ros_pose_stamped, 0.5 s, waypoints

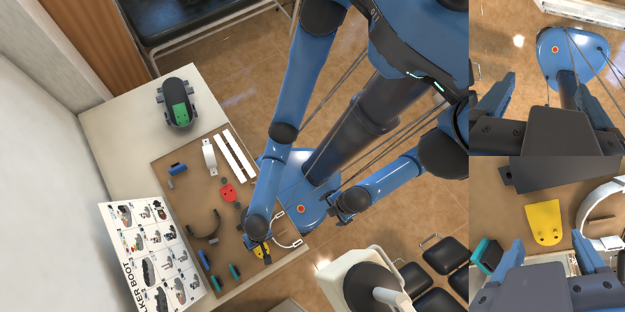R 459 179 71, 0 21 -98, -100 0 0, 74. L 165 216 104, 0 0 -100, 0 -100 0, 94. Base. Camera 546 169 1121, -16 -30 -94, -87 50 -1
right_pose: {position: {x: 0.4590, y: 0.1789, z: 0.0709}, orientation: {x: -0.705, y: 0.702, z: 0.074, w: 0.073}}
right_gripper: {position: 0.0736}
left_pose: {position: {x: 0.1655, y: 0.2161, z: 0.1044}, orientation: {x: 1.000, y: 0.000, z: 0.000, w: 0.000}}
left_gripper: {position: 0.0940}
base: {forward: 0.0000, left: 0.0000, turn_left: 0.000}

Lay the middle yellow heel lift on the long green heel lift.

right_pose: {position: {x: 0.4592, y: 0.1784, z: 0.0205}, orientation: {x: -0.705, y: 0.701, z: 0.075, w: 0.074}}
left_pose: {position: {x: 0.1655, y: 0.2157, z: 0.1045}, orientation: {x: 1.000, y: 0.000, z: 0.000, w: 0.000}}
base: {forward: -0.0001, left: -0.0001, turn_left: 0.001}
